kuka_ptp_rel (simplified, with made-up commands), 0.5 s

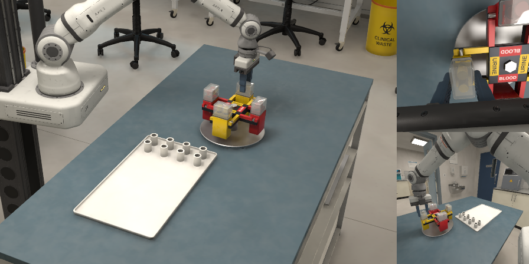R joints -15 47 76 0 57 30, 686 170 141, 0 0 -100, -26 -97 0, 35. Torso joints 570. Base. Camera 920 -1674 1093, -18 83 -53, 97 23 3

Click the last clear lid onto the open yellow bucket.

PTP_REL {A1 0.05, A2 -0.66, A3 -0.10, A4 0.18, A5 0.75, A6 -0.16}
GRIP(1.4)
